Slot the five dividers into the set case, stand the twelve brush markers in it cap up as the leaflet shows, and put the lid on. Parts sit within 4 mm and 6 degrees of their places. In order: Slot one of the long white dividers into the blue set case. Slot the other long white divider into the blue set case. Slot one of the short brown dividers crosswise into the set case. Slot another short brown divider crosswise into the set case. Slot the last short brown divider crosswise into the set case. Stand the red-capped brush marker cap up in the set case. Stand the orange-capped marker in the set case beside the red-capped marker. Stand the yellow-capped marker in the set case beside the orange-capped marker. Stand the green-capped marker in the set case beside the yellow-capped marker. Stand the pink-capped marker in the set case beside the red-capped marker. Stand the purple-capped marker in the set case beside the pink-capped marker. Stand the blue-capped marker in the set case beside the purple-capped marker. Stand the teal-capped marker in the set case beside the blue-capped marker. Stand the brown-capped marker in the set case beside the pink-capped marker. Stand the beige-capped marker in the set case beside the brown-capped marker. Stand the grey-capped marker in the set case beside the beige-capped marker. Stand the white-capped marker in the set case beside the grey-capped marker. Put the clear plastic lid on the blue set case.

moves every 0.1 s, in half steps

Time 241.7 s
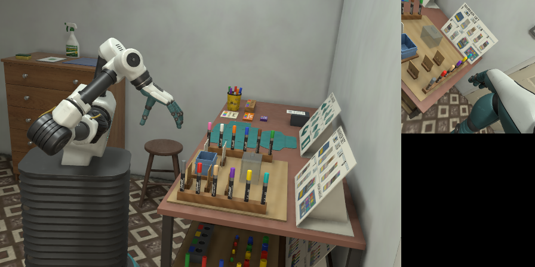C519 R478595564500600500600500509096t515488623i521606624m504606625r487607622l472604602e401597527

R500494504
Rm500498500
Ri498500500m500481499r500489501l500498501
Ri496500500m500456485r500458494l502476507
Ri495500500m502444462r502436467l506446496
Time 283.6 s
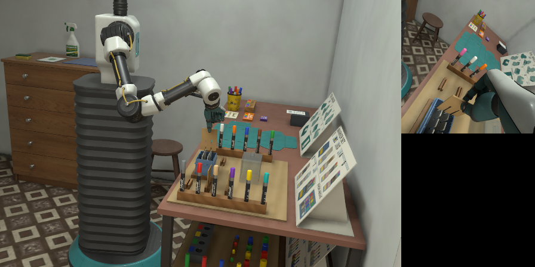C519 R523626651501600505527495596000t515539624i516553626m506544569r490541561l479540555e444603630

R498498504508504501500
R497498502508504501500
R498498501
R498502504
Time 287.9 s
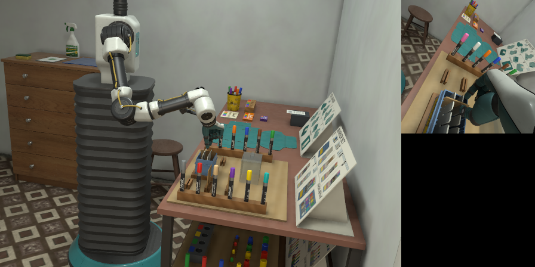C519 R523642648503600509542491590005t515532624i516562625m506544573r490541564l478540558e436606631

R498500467500538500500m500500502l500500501
R501500467500538500500r500499501
R501500467498538501500r500499501
R501500467498538501500l501499501
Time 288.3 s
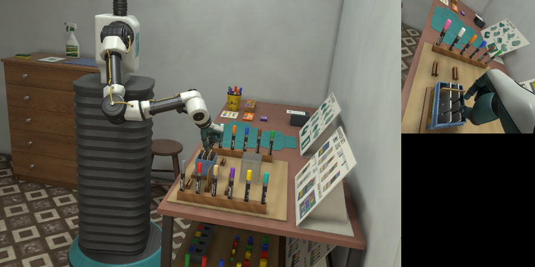C519 R523643641504600508565492576004t515533624i516561625m506543574r490541565l478540558e428603624

R501500467498538501500
R501500467500538500500
R501502467499538498500
R499502466497538500500
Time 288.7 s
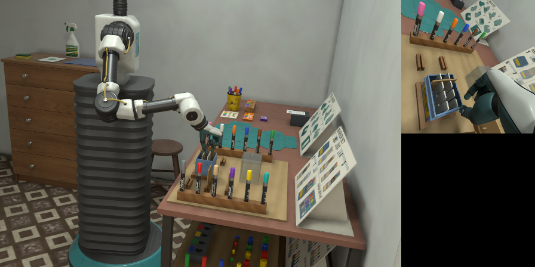C519 R523643634505600506581492558004t515533624i516561625m506544574r490540566l479539559e422600620

R501500467498538501500
R501500467498538501500
R501500467498538501500
R501500467498538501500
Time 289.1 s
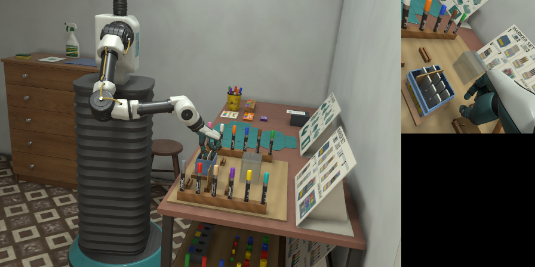C519 R523644626506600504595493530004t515533624i516561625m506544574r490540566l479539559e418599619

R502502466498538501500
R502502466497538500500
R501500467497538500500
R501500467498538501500
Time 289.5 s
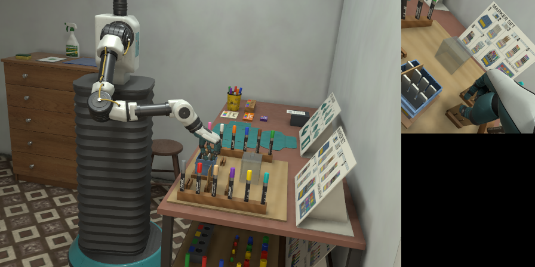C519 R523645619506600501600494506004t515533624i516561625m506544574r490540566l479539559e416600621

R502502469498538501500
R502502469498536501500
R502508476498528501500
R501518484498522501500
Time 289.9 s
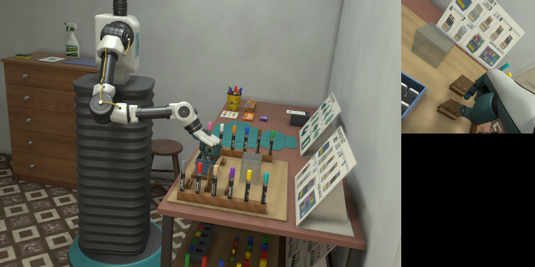C519 R524646611505600499597495478004t515533624i516561625m506544574r490540566l479539559e417603624

R500528493
R499530498
R500520500
hold
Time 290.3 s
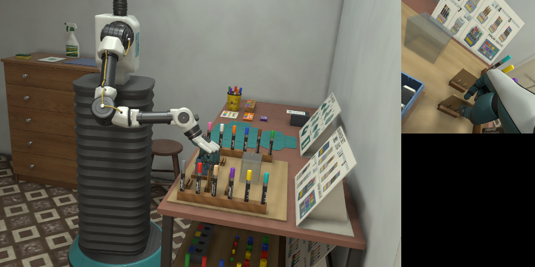C519 R524652610505600499596495473004t515533624i516561625m506544574r490540566l479539559e418607628

R500498503499502498500
hold
R500498503500500500500
hold
